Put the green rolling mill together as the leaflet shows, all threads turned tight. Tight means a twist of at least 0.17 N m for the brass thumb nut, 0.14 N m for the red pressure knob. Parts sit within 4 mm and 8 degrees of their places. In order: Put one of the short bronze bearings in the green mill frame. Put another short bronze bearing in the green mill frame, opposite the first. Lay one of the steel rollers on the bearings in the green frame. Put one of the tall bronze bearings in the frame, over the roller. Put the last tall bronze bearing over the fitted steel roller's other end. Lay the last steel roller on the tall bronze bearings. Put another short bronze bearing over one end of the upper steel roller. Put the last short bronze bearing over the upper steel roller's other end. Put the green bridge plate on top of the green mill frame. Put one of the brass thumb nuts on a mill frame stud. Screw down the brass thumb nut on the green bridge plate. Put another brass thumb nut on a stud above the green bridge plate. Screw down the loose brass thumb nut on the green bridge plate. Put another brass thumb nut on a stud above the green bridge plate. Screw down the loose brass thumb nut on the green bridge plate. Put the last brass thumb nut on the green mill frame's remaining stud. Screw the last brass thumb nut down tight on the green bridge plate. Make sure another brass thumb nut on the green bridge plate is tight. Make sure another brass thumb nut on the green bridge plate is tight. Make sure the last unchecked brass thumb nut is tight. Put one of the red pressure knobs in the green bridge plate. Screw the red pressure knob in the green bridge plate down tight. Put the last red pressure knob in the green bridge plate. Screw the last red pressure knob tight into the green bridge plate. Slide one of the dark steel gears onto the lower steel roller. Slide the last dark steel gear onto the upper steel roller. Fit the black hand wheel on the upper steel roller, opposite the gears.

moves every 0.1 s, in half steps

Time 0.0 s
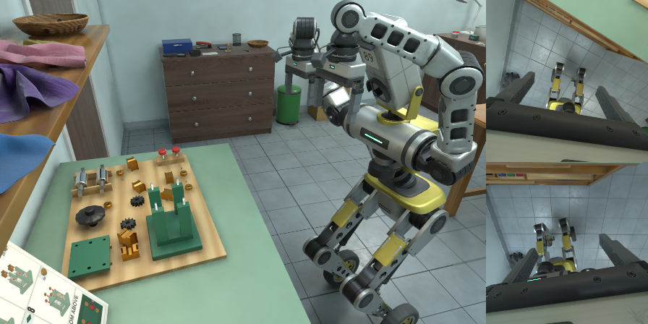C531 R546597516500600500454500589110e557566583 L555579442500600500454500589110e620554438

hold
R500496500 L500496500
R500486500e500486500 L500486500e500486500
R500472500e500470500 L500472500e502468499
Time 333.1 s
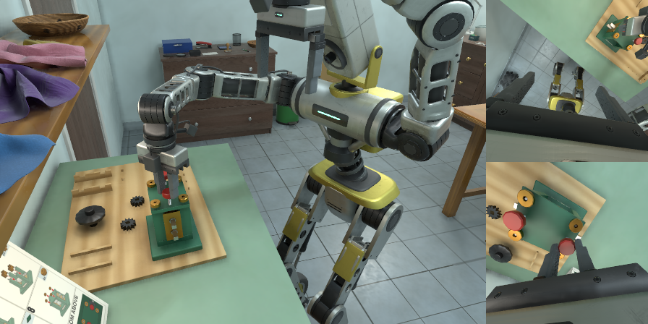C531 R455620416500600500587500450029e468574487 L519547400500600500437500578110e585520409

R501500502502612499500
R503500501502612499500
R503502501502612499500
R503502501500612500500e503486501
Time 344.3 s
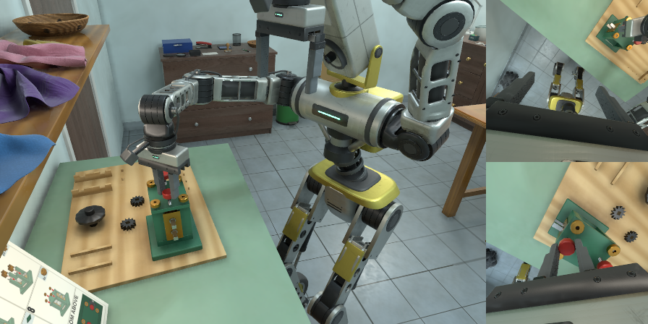C531 R455620416500600500410500544029e467578486 L519547400500600500437500578110e585520409

R500500500500526500500
R500500500500572500500
R500500500500604500500
R500500500500612500500
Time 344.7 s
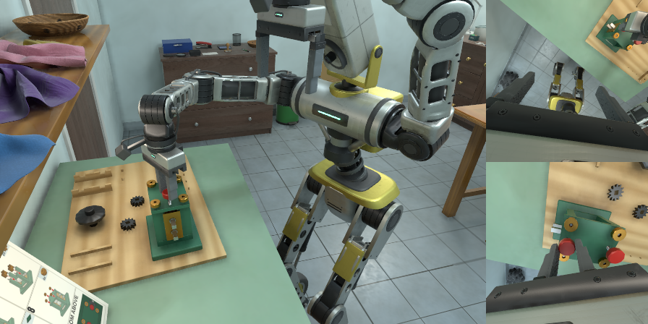C531 R455620416500600500431500573029e467577486 L519547400500600500437500578110e585520409

R500500500500612500500e502488499
R500500500500614500500
R500500500500614500500
R500500500500614500500
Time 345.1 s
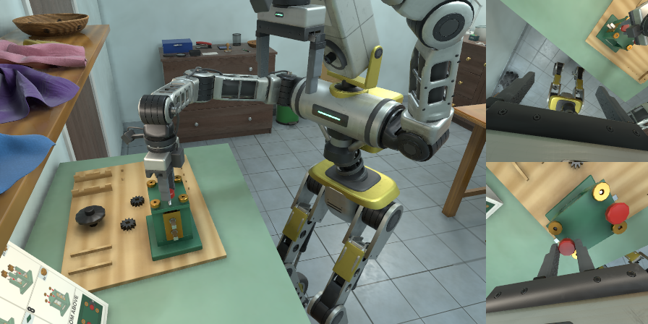C531 R455620416500600500522500598029e468576486 L519547400500600500437500578110e585520409

R500500500500614500500
R500500500500614500500
R500500500500614500500
R500500500500612500500
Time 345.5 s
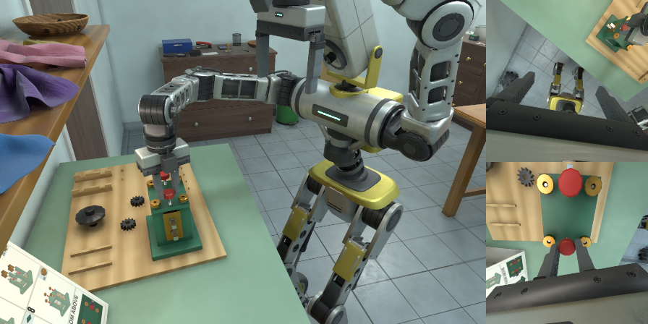C531 R455620416500600500583500555029e468575486 L519547400500600500437500578110e585520409

R500500500500612500500
R501500502500614500500
R501500502502614499500
R501500502502614499500
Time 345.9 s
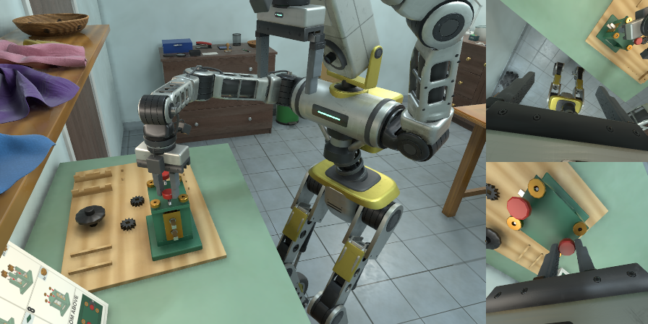C531 R455620416500600500596500472029e468575487 L519547400500600500437500578110e585520409

R501500502500614500500
R501500502500614500500
R500500500502614499500
R502500499502612499500e504488500
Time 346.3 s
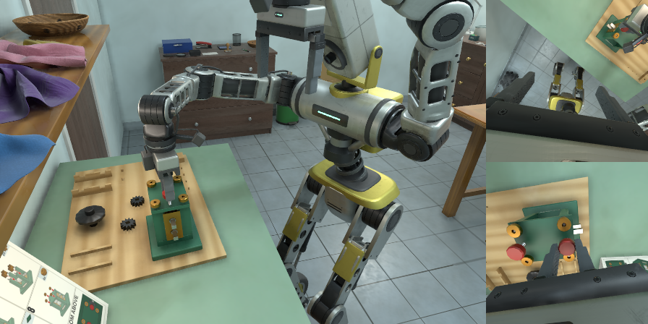C531 R454621416500600500530500405029e468574487 L519547400500600500437500578110e585520409

R503500501500612500500
R501500502500614500500
R500500500502614499500
R502500499502614499500
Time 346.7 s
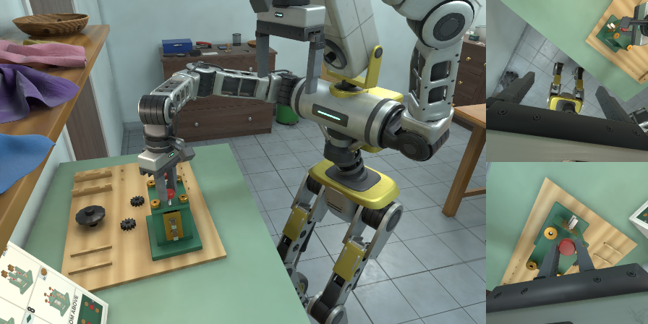C531 R455621416501600500447500415029e468572487 L519547400500600500437500578110e585520409

R502500499501614502500
R502500499500612500500
R500500500500586500500
R500500500500542500500
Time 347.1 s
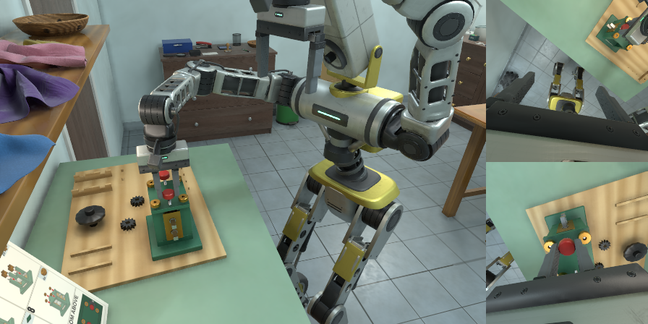C531 R455621416500600500404500472029e469570487 L519547400500600500437500578110e585520409

hold
hold
R502500499500500500510
R502500499500500500509
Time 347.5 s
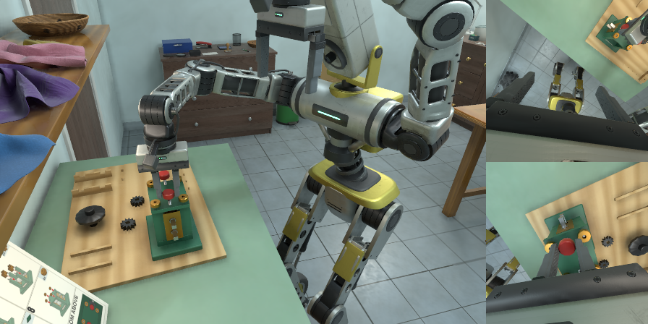C531 R455621416500600500402500483039e469570487 L519547400500600500437500578110e585520409

R500500500
hold
R498500501500492500500
R500500500500454500500
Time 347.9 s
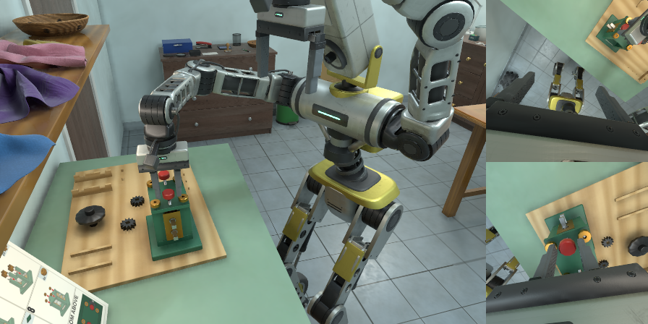C531 R455621416500600500402500480038e469570487 L519547400500600500437500578110e585520409

R500500500500412500500
R500500500500394500500
R500500500500392500500
R500500500502392499500
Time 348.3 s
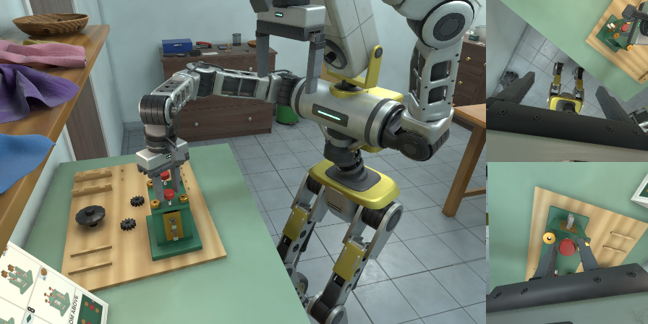C531 R455620416500600500433500426038e468572487 L519547400500600500437500578110e585520409

R500500500500390500500
R500500500500390500500
R498500501500392500500
R502500499500392500500
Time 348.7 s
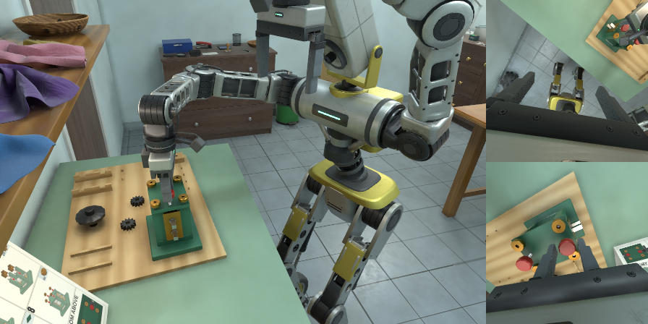C531 R455620416500600500521500402038e468573486 L519547400500600500437500578110e585520409

R500502500500390500500
R500500500500390500500
R500500500499392498500
R500500500499392498500
